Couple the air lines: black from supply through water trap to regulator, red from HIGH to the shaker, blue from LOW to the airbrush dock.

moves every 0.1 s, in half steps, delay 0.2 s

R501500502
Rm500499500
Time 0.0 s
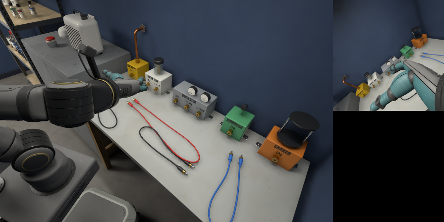C543 R472561354468526591590537521080t513490603i518589604m503590605e385551307

Ri498500500m500484499
Ri496500500m500463488
Ri496500500m501452468
Ri497500500m502463463
Rm502483472
hold
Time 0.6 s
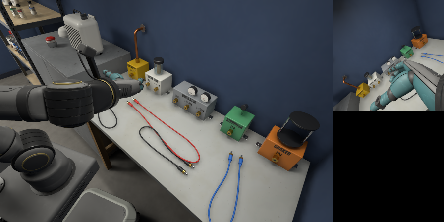C543 R472561354468526591590537521065t513490603i514589604m504546586e384551307

Rm500498494
Rm500500495
R502500504
R502496513501498497500m500500498
R502492526500496491500e501498506
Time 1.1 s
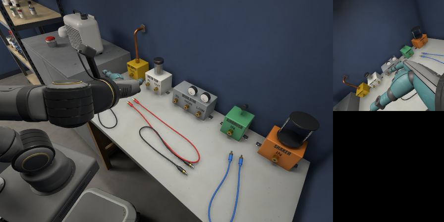C543 R472561354468526591590537522060t513489603i513589604m505537563e384551307

R501488547499494485500e500496513
R497484566501492479500e499494521
R495480588500488473500e500492522
R492480605502486468500e500492527
R488482623503482465500e503492532
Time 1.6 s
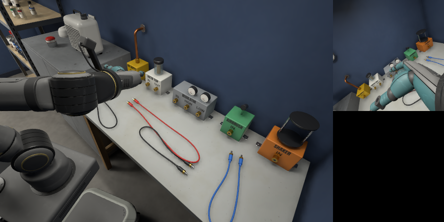C543 R471560362467529590592529525060t513489603i513589604m505536562e385551309

R482488639504482462500e503492537
R475496651505482462500e503492541
R469506661504482462500e504490543
R460520666504482464500e505492545
R453534669504484467500e507492546
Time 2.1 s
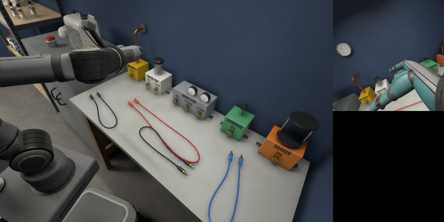C543 R467557388464536586593505537060t513489603i513589604m505536562e385549316

R445552666503486470500e507494546
R439568660498490474500e509496545
R431584649496492478500e509496545
R425596636491494482500e512498541
R417608620488494486500e513498538
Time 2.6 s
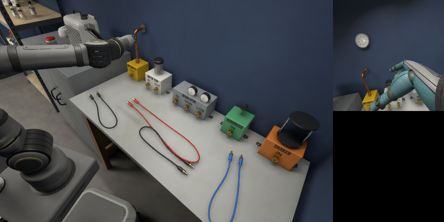C543 R457566421464543583587484546060t513489603i513589604m505536562e387548325

R412616605484496490500e513500536
R406622585480496492500e513500531
R402624567475496495500e512500528
R399622548473496496500e512500523
R395616532470494497500e512500519
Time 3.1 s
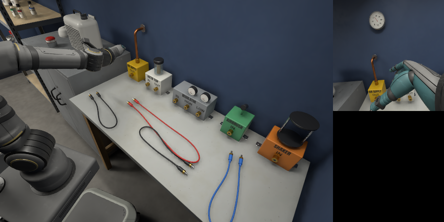C543 R440588443465554577584481551060t513489603i513589604m505536562e389547333

R397608518470492497500e512500514
R402598505470490499500e513500512
R409586497470490499500e513500509
R417574490473490500500e513500504
R428560487476490501500
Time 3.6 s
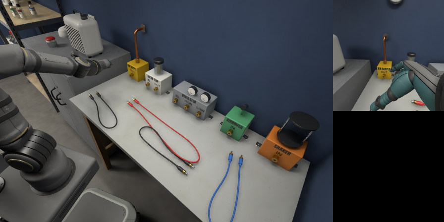C543 R419611448464569563581490558060t513489603i513589604m505536562e391547337

R442548487480492501500
R456534488485494501500
R473522491491496500500
R486512494
R496504497497498499500
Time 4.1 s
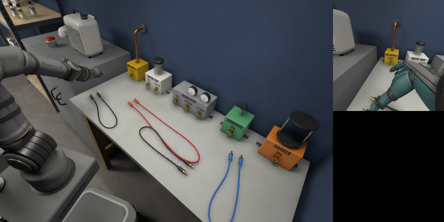C543 R406623445461577550578499563060t513489603i513589604m505536562e393547338

hold
hold
hold
R500500500
hold
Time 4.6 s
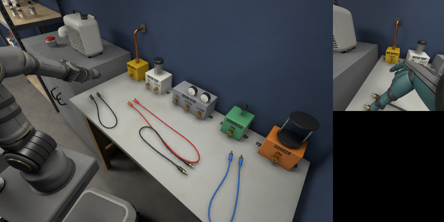C543 R405624444460578548577500564060t513489603i513589604m505536562e393547338

R500508500t500505501i500496501
R501526502t500510501i500490501
R503546501t500512501i500488501e455512536
R503562501t500513500i500487500e444520548
R503568501501500502500t500512500i500487500e441524552
R503568501t500512500i500487500
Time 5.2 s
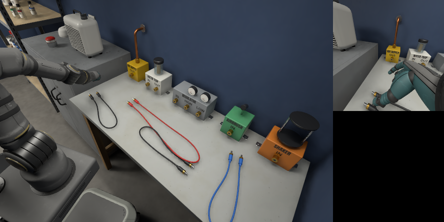C543 R404628444460578548577500564044t513500605i513578605m505536562e390548340

R503566501t500513500i500488500
R502566499t500511500
R502558499t500508500
R502538499t500502500i500496500
Rt500499500i499500500
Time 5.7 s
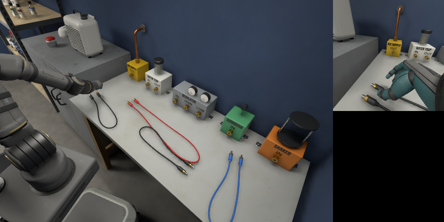C543 R404642444460578549577500564019t513517605i513561605m505536562e378554351

Rt501510498i501489498m500500499
Rt500501500i500499500m500500501
Rt501510498i501490498m500500499
Rt499497501i499504501m500500501
hold
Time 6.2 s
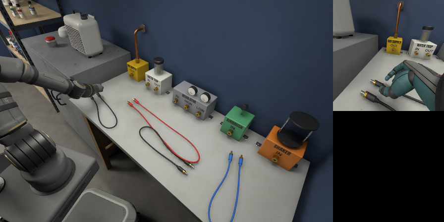C543 R404645444460578549577500564010t513523604i514555605m505536562e373558354

hold
R504498500
hold
hold
hold
R503516514500504500500
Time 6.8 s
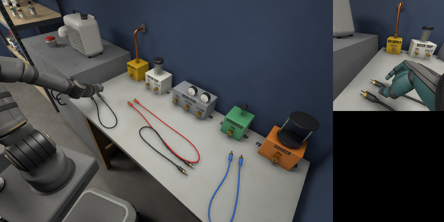C543 R405645444460578549577500564014t513521605i513558605m505536563e374558354

R503534528501506502500e461544542
R504546534501508502500e447560551
R502546530501506502500e447564547
R500538522e456554533
R498530514e466544522
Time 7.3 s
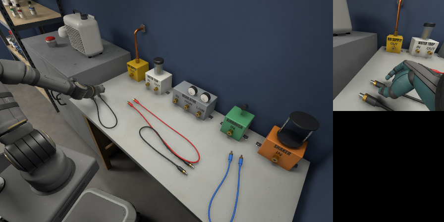C543 R405650448461577550579500561014t513521605i513558605m505536563e369562359

R496524511e472536516
R496520506e475532513
R498514505e482522509
Re490512503
hold
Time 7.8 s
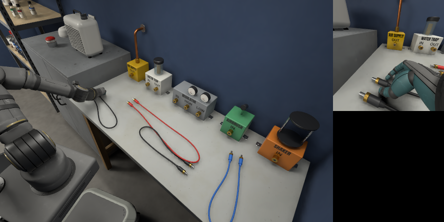C543 R404656451461577551580500560014t513521605i513558605m505536563e362572365

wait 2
Rt499500499
Rt499507500i500495500
Rt499506500
Ri500495500
Rt499506500i500494500
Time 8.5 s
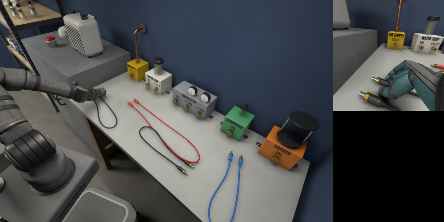C543 R404656451461577551580500560013t513521605i513557605m505536563e361573365

Rt499506500i500494500
Rt499506500i500493500
Rt499503499i500496499
Rt500510496i502489496m500500498
Rt501518493i503481492m500500497
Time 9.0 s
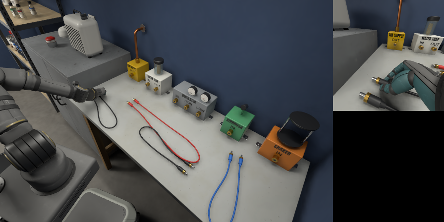C543 R404656451461577551580500560004t513528606i513552607m505536563e361573365

Rt502523490i504477489
R502498499i504479490m500500497
R502492499i504478490m500500497
R502478499
R502460499t501516494i502484494m500500497
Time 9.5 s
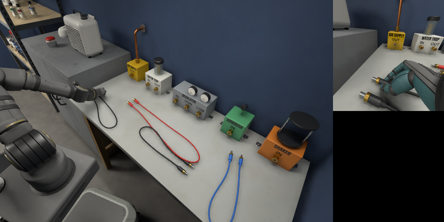C543 R404656451461577551580500560002t514529605i514550606m505536560e361573365

R502448499t500510497i500489497
R503438501i501489496m500500497e534446465
R503434501t501510497e541442461
R503432501m500500498e548442458
R502432499e554444455
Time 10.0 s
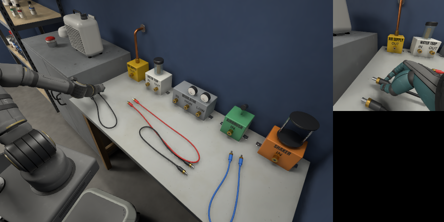C543 R404649451461577551580500560002t513529605i513551606m505537556e365567361

R500432500e560446454
R503444501t501511496m500501499e555456461
R503464501e537474475
Re517488489
hold
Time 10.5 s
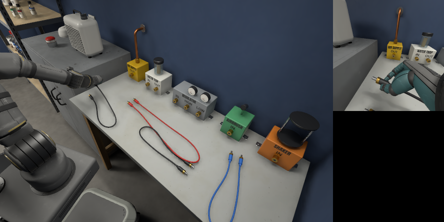C543 R404635451461577551580500560003t513528605i514550606m505537554e375556352

hold
hold
R524500499502516499500
R544500498502532499500
R562500498502544499500
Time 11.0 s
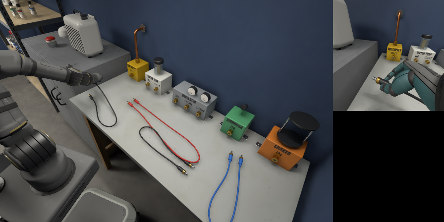C543 R404633451461577551580500560003t513528604i514550606m505538553e377554351

R567500500502548499500
R570500501502548499500
R570500501504548498500
R569502499504548498500
R567500500503548496500
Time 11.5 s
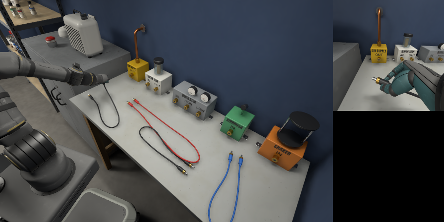C543 R417633452479577561594499534003t513528604i514550606m505538553e373557353

R570500501502550499500
R570500501502550499500
R570500501502550499500t502512497
R568500502504548498500e517518538
R568500502504548498500
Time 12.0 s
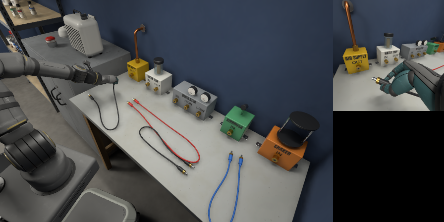C543 R431634452501575566600498501003t513528604i514550606m505538553e371561359

R571502503504548498500
R571512503504548500500
R570528501504548500500
R568550502504548500500
R567570504504546500500
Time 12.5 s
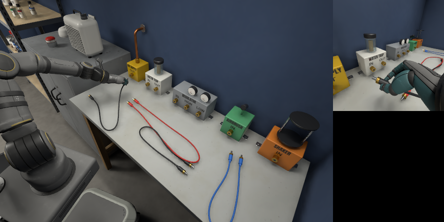C543 R446635452524574563594498467003t514528605i514551606m505538553e375566368

R565574514503538501500
R559566520503528501500
R540542518
R523522511500508500500
hold
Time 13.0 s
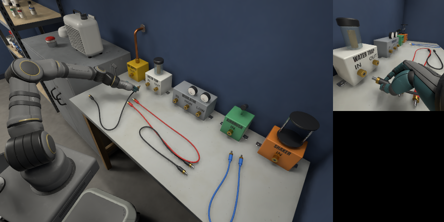C543 R459647455541572556582499442003t514528605i514551606m505538553e380579382

hold
hold
hold
R510498511504498498500
R517496521507498496500
R521498525
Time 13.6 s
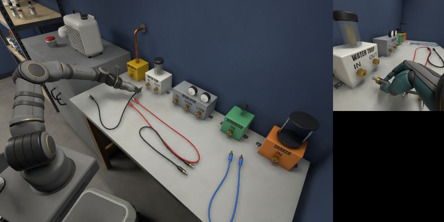C543 R461649456542572555581498441003t514528605i514551606m505538553e382583384

R521498523505500497500
hold
hold
hold
hold
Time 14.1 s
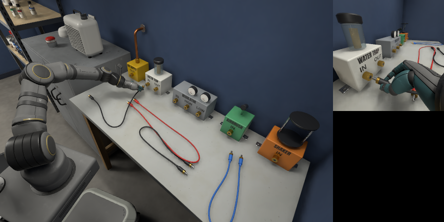C543 R464649460543570558581499441003t514528605i514551606m505538553e384585386

R506500504502500499500
R508500507504498498500
R511502508
R508502507
R509502504
R506502504
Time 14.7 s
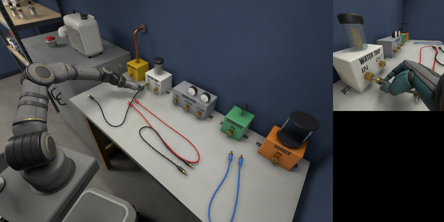C543 R465649461543568559581499442003t514528605i514551606m505538553e385586387

R507504501
R504504500
R506506499t503514496i501487496
R504504500498502501500t503511496i501489496
R503500501496504504500
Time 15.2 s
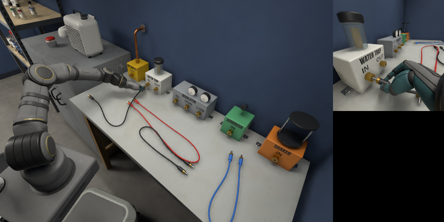C543 R467650461543568559581499442003t514528605i514551606m505538553e386587387

R501494502493508508500
R500490504489512510500i502490497
R499488507487512511500
R497488508487512511500
R500488509490510512500t502513496i502487496
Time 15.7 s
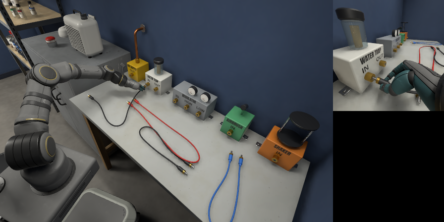C543 R467649462543572554579500438003t514528604i513551606m505538553e388587388

R501492506493508508500t502515495i502484494
Rt503517494i503482493
Rt503519493i503480492
Rt504521492i504478491
Rt503521491i502477489
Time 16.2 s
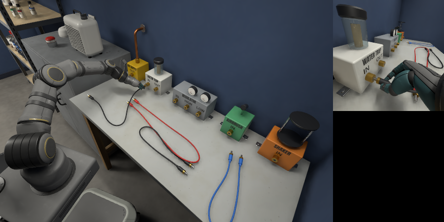C543 R466648462542578547575500433002t514529604i514551606m505538553e394588389

hold
Ri504477490
Rt504523490i505476489
R504500504t504527487i505473486
R505502506
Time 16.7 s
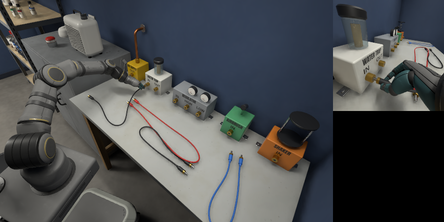C543 R466648463542578547575500433002t514530604i514551606m505538553e394588389

R507502510i506472486
R510502511
R510500511
hold
R505502506
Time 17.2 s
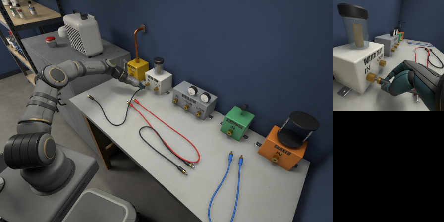C543 R467648463542578547574500433001t513530604i513551606m505538553e395589390

hold
hold
R504500503t503516494i503482493
R503500501t501503499i501497499
R494498492502498499500t500499500i500501500
R487498482503498496500t500499500i500501500
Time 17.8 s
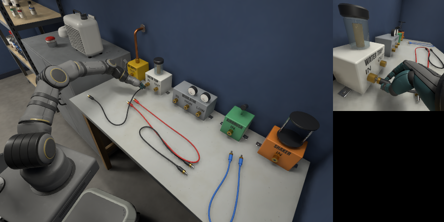C543 R467648464542578547575500433002t513530604i513551606m505538553e395590390

R487498482503498496500t500498500i500501500
Rt500498500i500502500
R497498495t500492500i500506499m500500502
Rm500498504
Rt500495500i500503499m500499506
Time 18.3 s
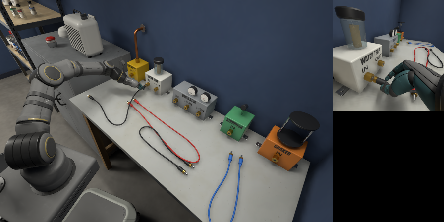C543 R465648461542577548575500434006t513527604i513555606m505538553e392587388

Rt500498500m500500505
Rt500498500i505501500m499497507
Rm499500510
Rt500498500m499505514
Rm499507515
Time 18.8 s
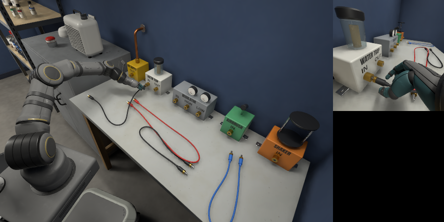C543 R465648461542577548575500434014t513520604i515559605m505535562e391587388

Rm500509514
Rm500512513
Rm500512512
Rm499509510
Rm499506508
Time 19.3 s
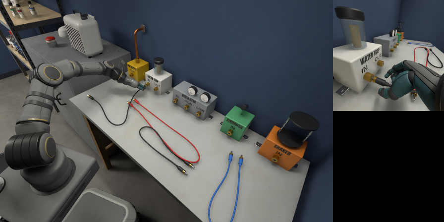C543 R465648461542577548575500434021t513519604i518560605m505547583e391587388

Rm500505507
Rm500505507
Rm500505506
Rm500505506
Rm500505506
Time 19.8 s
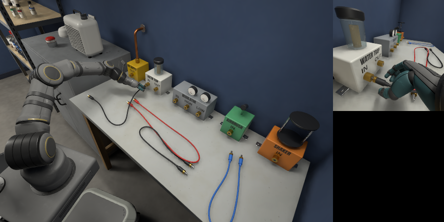C543 R465648461542577548575500434027t513519604i518560605m504557597e391587388

Rm500502502
R502500499m500502502
R503502496m500502502
hold
Rm500502502
Rm500502501
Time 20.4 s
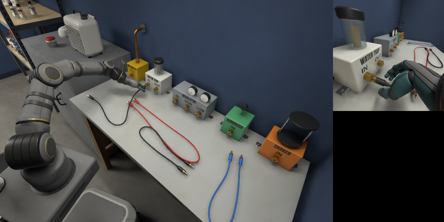C543 R465648461542577548575500434030t513519604i518560605m504563603e391587388

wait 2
Rt501508501i501495501m500495501
Rt501509500i501493499m499493499
Rt501510500i501492499m499492499
Rt501512498i499491498m500492498
Rt501512498i499493499m500493499
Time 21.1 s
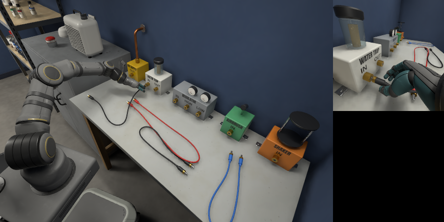C543 R465648461542577548575500434020t513525605i519555605m503560605e391587388

Rt501514497i499493498m501493499
R502500499t501515496i499491497m500493499
Rt500515495m500493498
Rt500516495m500493497
Rm501493497
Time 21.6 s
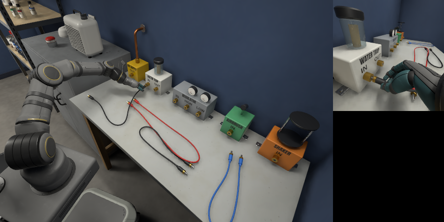C543 R465648461542576549575500434007t513531605i518551605m503551604e391587388

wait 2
R504500504
R509496509
R511496513
R513496516
R513498516
R514498520m500496498
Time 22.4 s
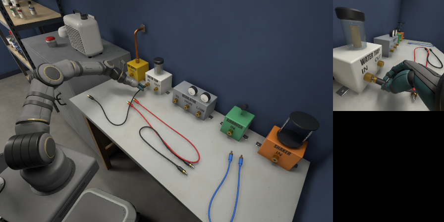C543 R465647462542577548575500434005t510531605i518549604m504551604e392587388

R518500522
R519500524
R518502522
hold
Rm502496500
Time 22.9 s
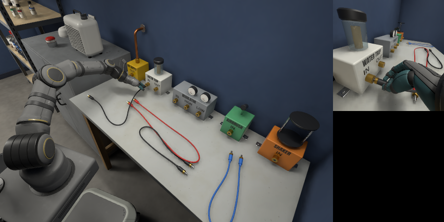C543 R466647463543577547575500433005t509532605i518549604m502551603e394589389

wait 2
R517502525
R519500529
R504504503500500500500
Rm501497500
hold
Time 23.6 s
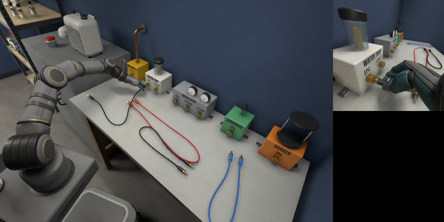C543 R466647463543578546574500433005t509533605i518549604m502552602e395590390

R504506498
hold
hold
hold
hold
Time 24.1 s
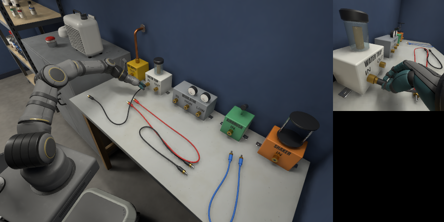C543 R466647463543577547574499433005t511533605i518549604m502552603e394589390

R503506496m501497500
R499506494
hold
R499504494
hold
hold
